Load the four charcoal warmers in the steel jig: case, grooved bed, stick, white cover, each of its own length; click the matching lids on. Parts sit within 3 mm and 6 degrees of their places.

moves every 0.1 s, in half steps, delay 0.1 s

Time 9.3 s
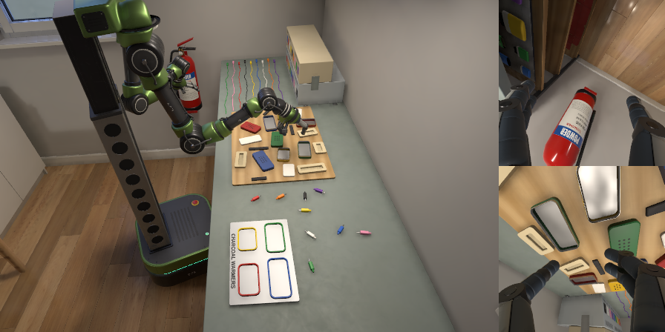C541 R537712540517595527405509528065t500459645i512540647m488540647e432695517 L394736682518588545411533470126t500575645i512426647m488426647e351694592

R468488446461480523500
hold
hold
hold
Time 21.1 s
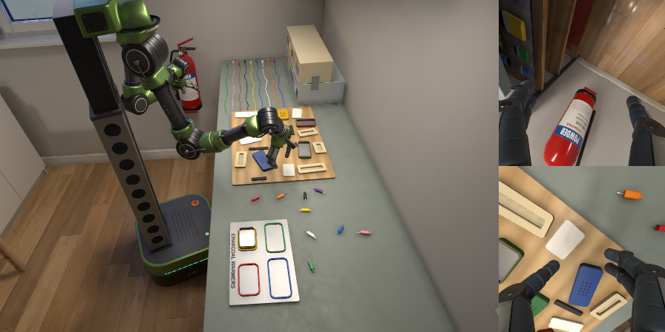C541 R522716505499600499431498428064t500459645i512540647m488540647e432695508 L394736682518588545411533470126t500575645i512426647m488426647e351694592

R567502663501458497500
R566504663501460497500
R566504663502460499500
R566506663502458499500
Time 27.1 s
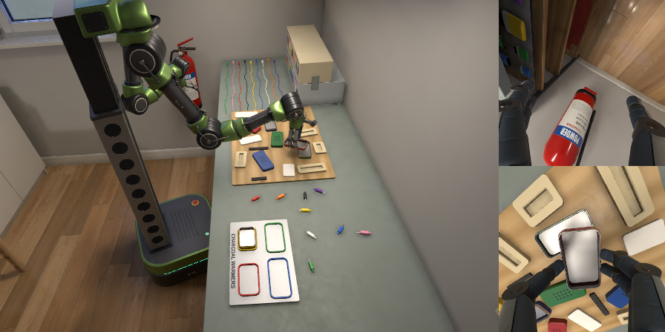C541 R539717530500600501456501410049t500467645i512533647m488533647e450688514 L394736682518588545411533470126t500575645i512426647m488426647e351694592

R442494334498536501500
R442494334500536500500t500510498i500491498m500492498
R440496335500536500500
R442496334498536501500t500509498i500492498
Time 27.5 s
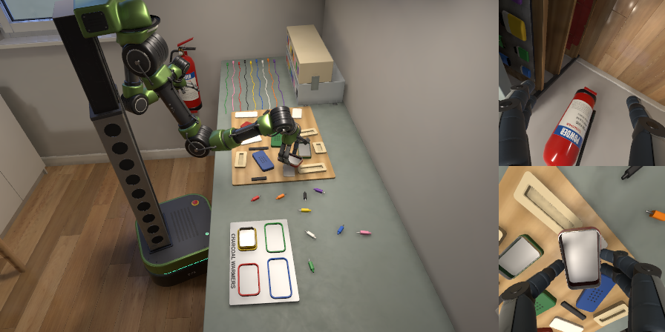C541 R529717500501600501437501423049t500467645i512533647m488533647e440692505 L394736682518588545411533470126t500575645i512426647m488426647e351694592

R440498335498536501500t500510498
R442500334498536501500t500511498i500491498m500491498
R440502335498536501500t500512497i500490498m500490498
R440502335498536501500t500513497i500489498
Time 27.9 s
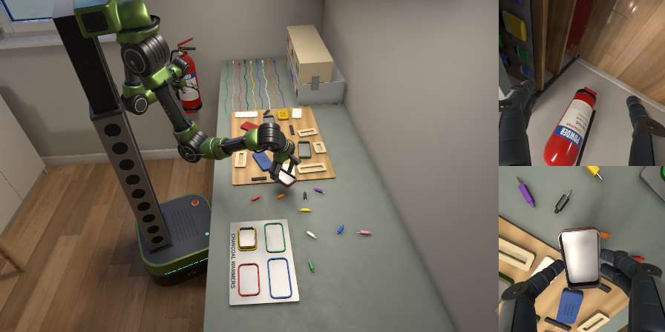C541 R521717476501600501424501435049t500467645i512533646m488533646e436693501 L394736682518588545411533470126t500575645i512426647m488426647e351694592

R440502335498536501500
R442504334498536501500
R442506334498536501500
R440506335498536501500
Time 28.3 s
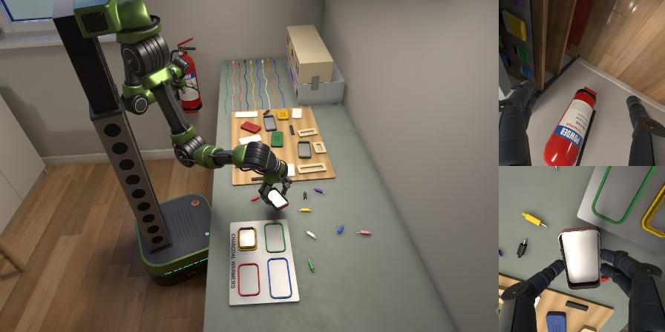C541 R511718446500600500411500454049t500467645i512533646m488533646e434692491 L394736682518588545411533470126t500575645i512426647m488426647e351694592

R440506335498534501500
R441506336498534501500
R441510336500536500500 L498500501
R441514336500536500500
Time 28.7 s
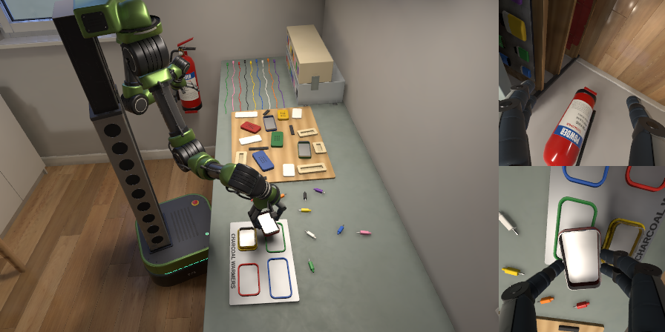C541 R502719419500600501404500472049t500467645i512533646m488533646e435688480 L394736682518588545411533470126t500575645i512426647m488426647e351694592

R443516342498534501500
R448516355498532501500
R453514377498528501500
R463508403497522499500
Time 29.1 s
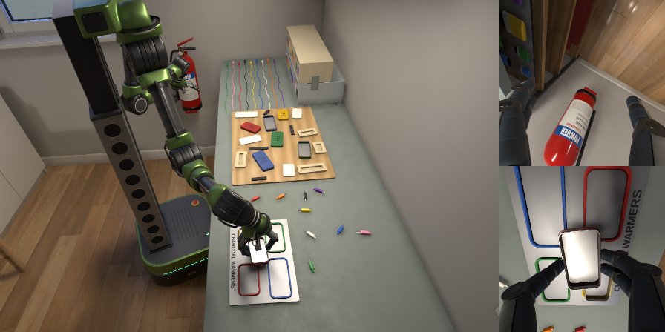C541 R494722398500600501401500488049t500467645i512533646m488533646e435683470 L394736682518588545411533470126t500575645i512426647m488426647e351694592

R474504433497514499500
R484500463
R493498486498504501500
hold
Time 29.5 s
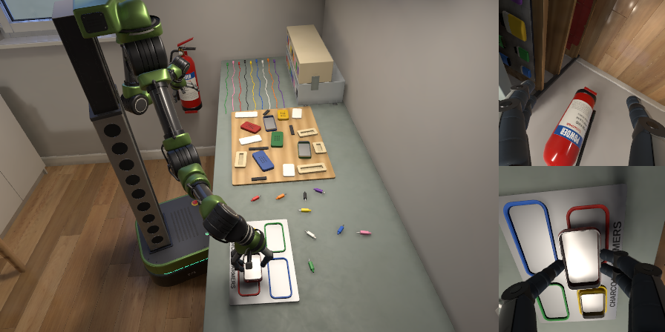C541 R490723387500600500400500496049t500467645i512533646m488533646e434679462 L394736682518588545411533470126t500575645i512426647m488426647e351694592

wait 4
R499498503
R501498504
hold
hold
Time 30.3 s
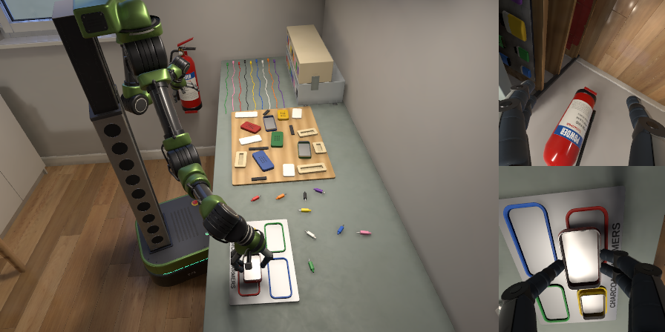C541 R490723387500600500400500497049t500467645i512533646m488533646e434679462 L394736682518588545411533470126t500575645i512426647m488426647e351694592

hold
hold
R489502487
R482508475501500502500
R478514468
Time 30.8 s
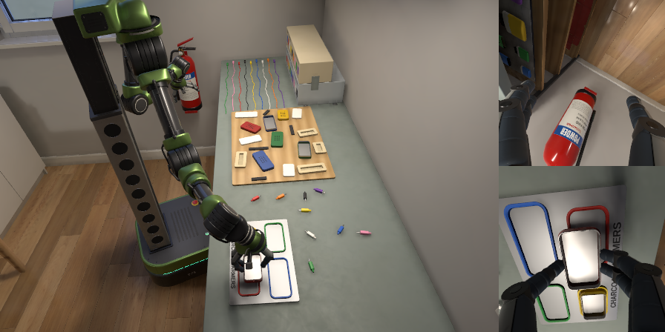C541 R490724386500600500400500497049t500467645i512533646m488533646e434678461 L394736682518588545411533470126t500575645i512426647m488426647e351694592

R481518471501500502500
R486520484
R493518492
R496516499
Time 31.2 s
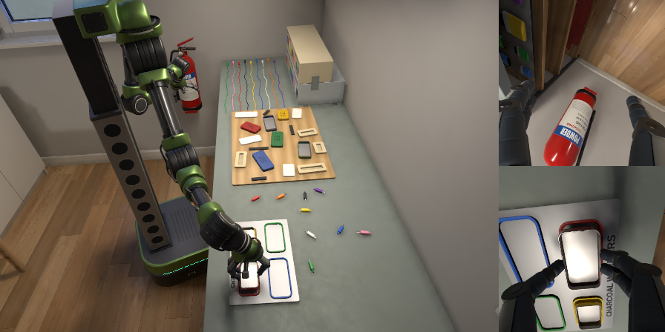C541 R487727381499600501400499497049t500467645i512533646m488533646e434676459 L394736682518588545411533470126t500575645i512426647m488426647e351694592

R498514501
R498510501
hold
R498500501
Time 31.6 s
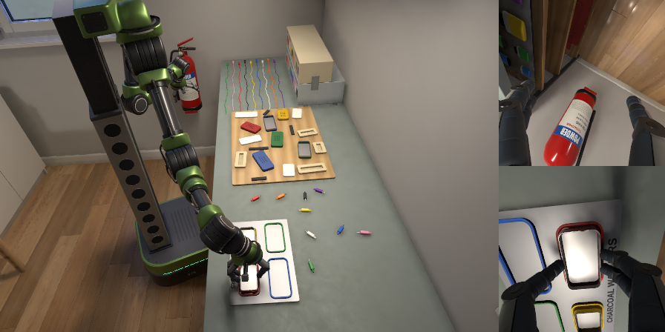C541 R487729381498600501400498497049t500467645i512533646m488533646e434676458 L394736682518588545411533470126t500575645i512426647m488426647e351694592

hold
hold
Rt500506499i500495499m500495499
R499500503t500501500i500500501m500499500
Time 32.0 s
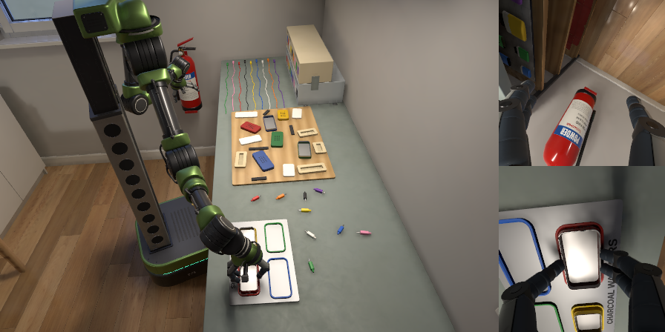C541 R487729381499600501400499497049t500467645i512533646m488533646e434676459 L394736682518588545411533470126t500575645i512426647m488426647e351694592

Rt500499500i500501500m500501500
Rt500497500i500502500m500503500
Rt500496500i500503500m500504500
R498496501t500493500i500506500m500506500
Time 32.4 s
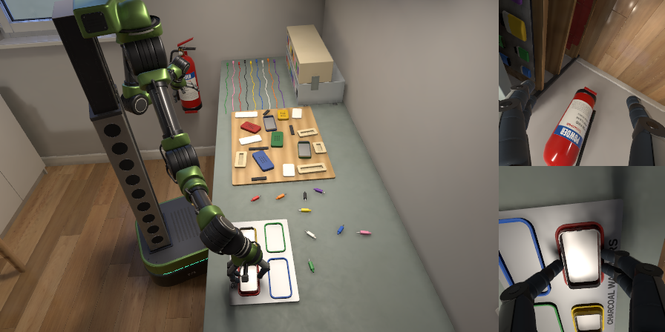C541 R487730381499600501400499497054t500465645i512535647m488535647e434677459 L394736682518588545411533470126t500575645i512426647m488426647e351694592

R498494501t500495500i500505500
R500486500500498500500m500503500
R506472500494492502500
R516454498488482502500
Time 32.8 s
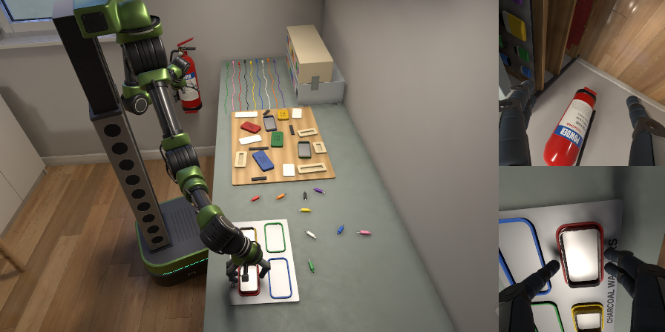C541 R488728381498600500400498496064t500459645i512540647m488540647e434676458 L394736682518588545411533470126t500575645i512426647m488426647e351694592

R538434499472460504500
R562422501457438505500
R591426510443412506500
R614438520434396507500
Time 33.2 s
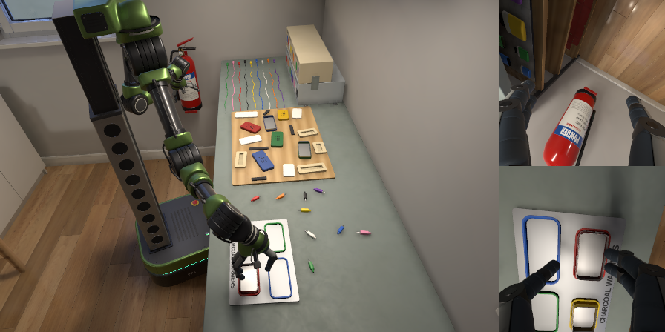C541 R496717380499598479406492468064t500459645i512540647m488540647e438676460 L394736682518588545411533470126t500575645i512426647m488426647e351694592

R629454538432384507500
R637464555435378509500
R638472576441374507500
R636478593445374507500
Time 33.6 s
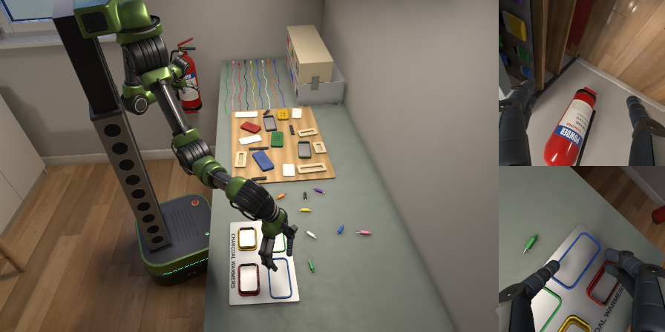C541 R515711385515587453438471427064t500459645i512540647m488540647e444677465 L394736682518588545411533470126t500575645i512426647m488426647e351694592

R627486609451378505500
R619492623455382504500
R608496633460386502500
R597496639465388502500
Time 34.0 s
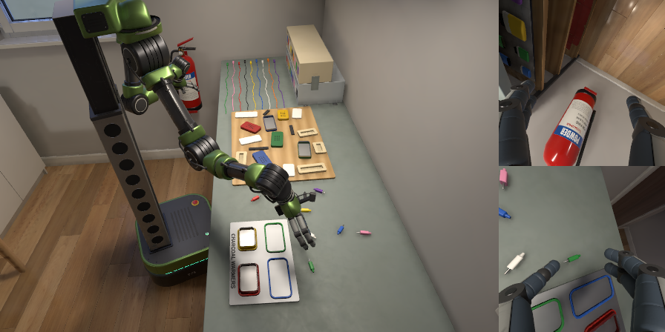C541 R536709403547574451495447415064t500459645i512540647m488540647e449679472 L394736682518588545411533470126t500575645i512426647m488426647e351694592

R587498645466390500500
R576500651468392499500
R565504657469392496500
R558502660471394496500
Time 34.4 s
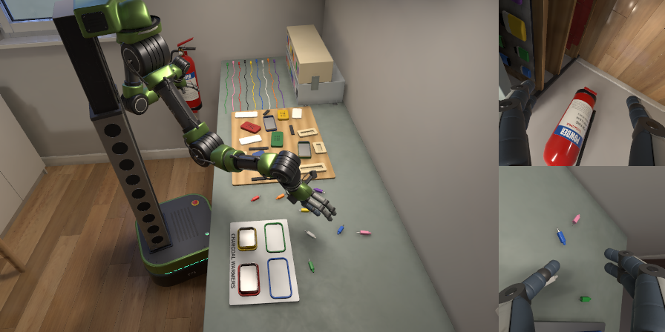C541 R551709426570566474541433438064t500459645i512540647m488540647e452680479 L394736682518588545411533470126t500575645i512426647m488426647e351694592

R549504663470394494500
R539502667469394492500
R529502668468392488500
R521500669467390486500
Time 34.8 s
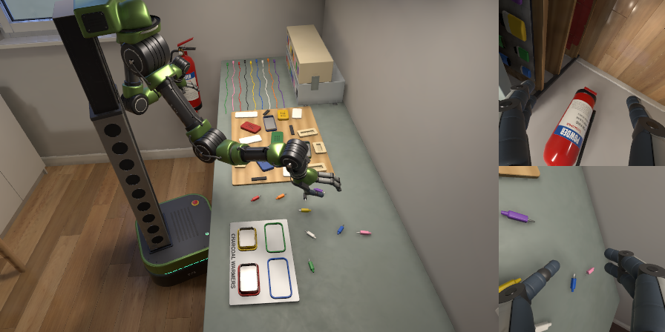C541 R560710453578562508563424483064t500459645i512540647m488540647e454682486 L394736682518588545411533470126t500575645i512426647m488426647e351694592

R513500670466386483500
R506500670463382479500
R495500668457378475500
R487496664452374473500
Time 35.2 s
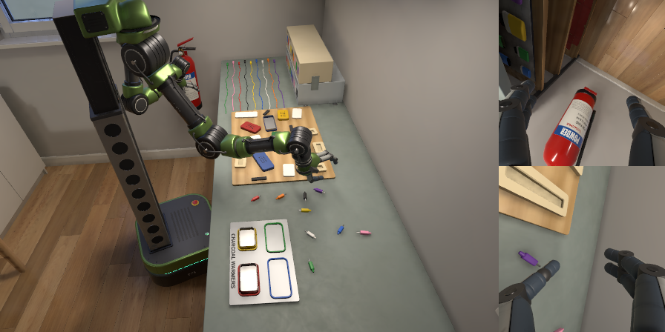C541 R562710481567560543549420535064t500459645i512540647m488540647e456683493 L394736682518588545411533470126t500575645i512426647m488426647e351694592

R481494654449374470500
R477492642444374469500
R472494627442374470500
R471498613438376469500
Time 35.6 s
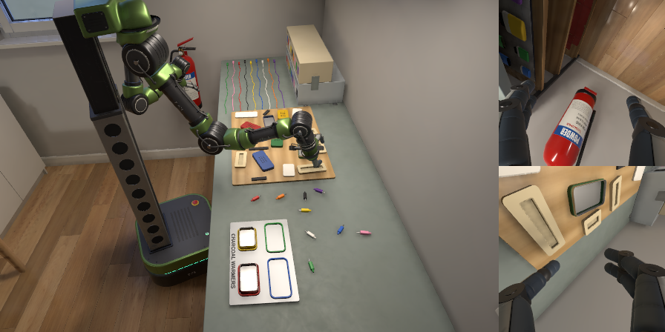C541 R559710506539567563496433574064t500459645i512540647m488540647e456684501 L394736682518588545411533470126t500575645i512426647m488426647e351694592

R470512598434378471500
R471528583430380470500
R472542570427380473500
R474546558425382476500
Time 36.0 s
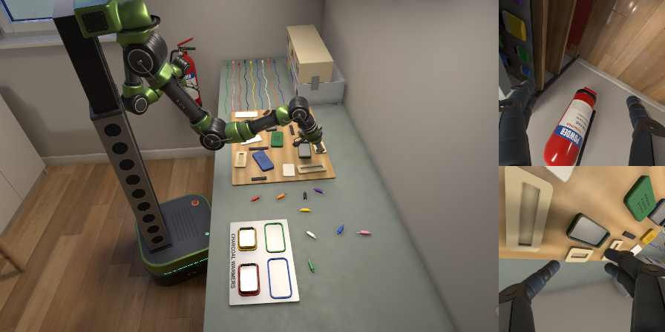C541 R554714523508588547430471565064t500459645i512540647m488540647e455686511 L394736682518588545411533470126t500575645i512426647m488426647e351694592

R478540544427392482500
R480526533433404484500
R485512523443422489500
R487504517455440493500
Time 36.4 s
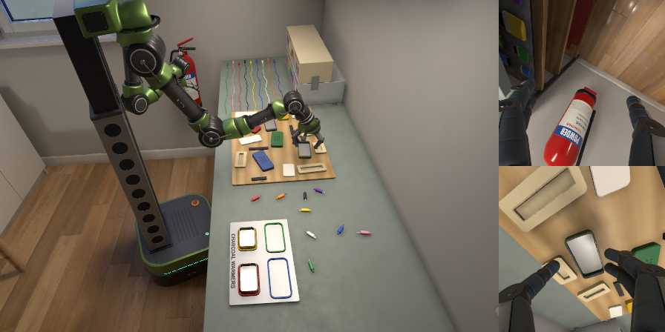C541 R550719529499599513403497522064t500459645i512540647m488540647e451688517 L394736682518588545411533470126t500575645i512426647m488426647e351694592

R493500509471464496500
hold
hold
R497498499500498500500
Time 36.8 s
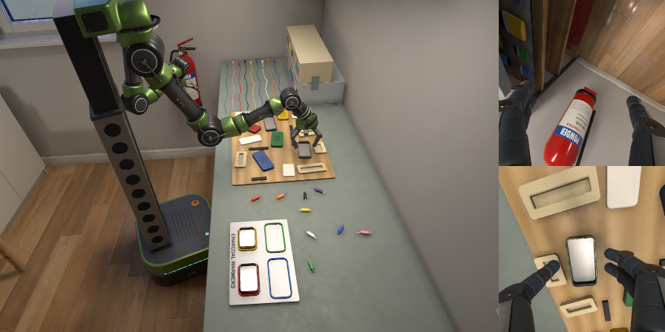C541 R550720530500600500400500507064t500459645i512540647m488540647e450688519 L394736682518588545411533470126t500575645i512426647m488426647e351694592

hold
hold
hold
R497520499
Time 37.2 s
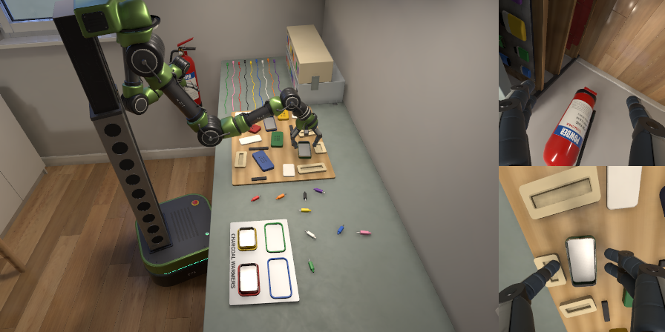C541 R549720530500600500400500506064t500459645i512540647m488540647e450688519 L394736682518588545411533470126t500575645i512426647m488426647e351694592

R497540497
R497552497
R497548497
R497538499
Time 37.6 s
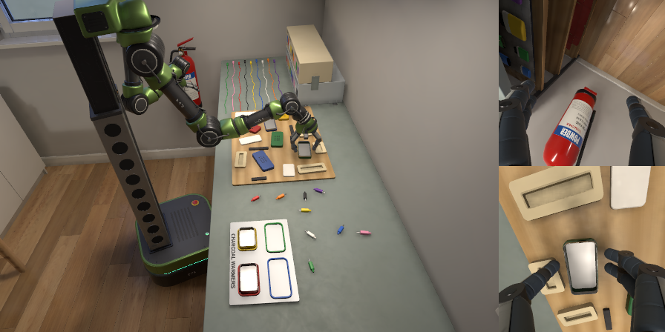C541 R549725529500600500400500506064t500459645i512540647m488540647e449689519 L394736682518588545411533470126t500575645i512426647m488426647e351694592

R497526499
hold
hold
R498500501
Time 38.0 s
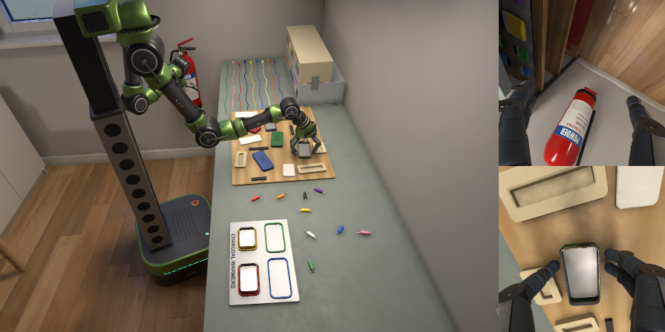C541 R549730529500600500400500506064t500459645i512540647m488540647e448689518 L394736682518588545411533470126t500575645i512426647m488426647e351694592

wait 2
Rt500505501i500495500m500495500
hold
Rt500505500i500495500m500495500
Rt500505500i500495500m500495500
